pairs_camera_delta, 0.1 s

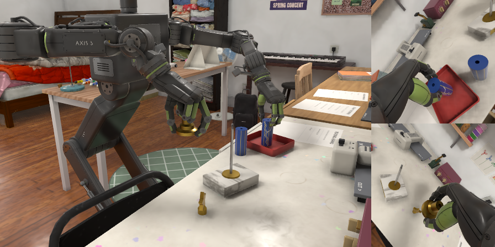R 4 12 743, 2 95 32, 97 6 -25, 43, tips 15 16 124, 23 74 125, 6 73 126, -10 43 56, -22 42 50. L 292 -9 1138, 0 95 32, -51 -28 81, 32, tips 16 -22 124, 24 -69 125, 6 -69 125, -10 -43 56, -22 -42 51. Base. Camera 1211, -2 -95 -32

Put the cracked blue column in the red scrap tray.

R: position x=+0 y=+0 z=+0 grip=-15 thumb thumb_x=+0 thumb_y=+11 thumb_z=-1 index index_x=+0 index_y=-5 index_z=+0 middle middle_x=+0 middle_y=-6 middle_z=-2 ring ring_x=+0 ring_y=+0 ring_z=+0 little little_x=+0 little_y=+0 little_z=+0 | L: position x=+0 y=+7 z=+2 rotation rx=-0.1 ry=+0.0 rz=+0.0 grip=-15 thumb thumb_x=+1 thumb_y=-11 thumb_z=-2 index index_x=-1 index_y=+7 index_z=-2 middle middle_x=+0 middle_y=+5 middle_z=-1 ring ring_x=+0 ring_y=+0 ring_z=+0 little little_x=+0 little_y=+0 little_z=+0 | base forward=+0 left=+0 turn_left=+0.0
